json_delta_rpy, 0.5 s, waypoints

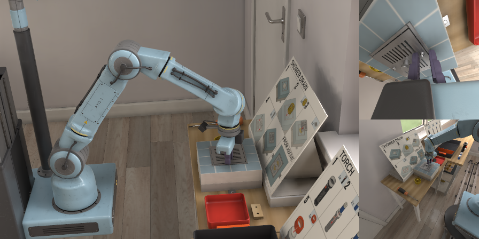R 577 -84 89, 1 0 -100, -36 -93 0, 18. Base. Camera 404 -1583 1078, 1 87 -49, 100 -5 -5

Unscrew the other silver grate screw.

{"arm": {"position": {"x": 5.1, "y": -6.6, "z": 0.4}, "rotation": {"roll": 0.0, "pitch": 0.7, "yaw": -64.7}}, "base": {"forward": 0.0, "left": -0.2, "turn_left": 0.0}}
